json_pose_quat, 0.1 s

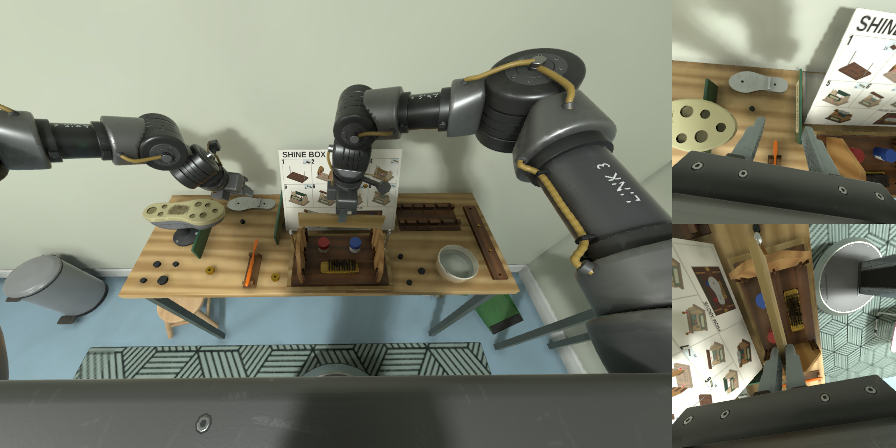R 527 -20 1058, -1 7 -100, -100 0 1, 7. L 635 284 1045, 49 -9 -87, -17 -99 0, 52. Base. Camera 124 1 1565, 60 -1 -80, -1 -100 0
{"right": {"position": [0.527, -0.020, 1.058], "rotation": [0.023, -0.707, 0.706, 0.030], "gripper": 0.007}, "left": {"position": [0.635, 0.284, 1.045], "rotation": [0.022, 0.962, -0.083, 0.258], "gripper": 0.052}, "base": [0.000, 0.000, 0.000]}

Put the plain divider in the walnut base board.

{"right": {"position": [0.527, -0.018, 1.033], "rotation": [0.025, -0.707, 0.706, 0.030], "gripper": 0.000}, "left": {"position": [0.636, 0.283, 1.045]}}
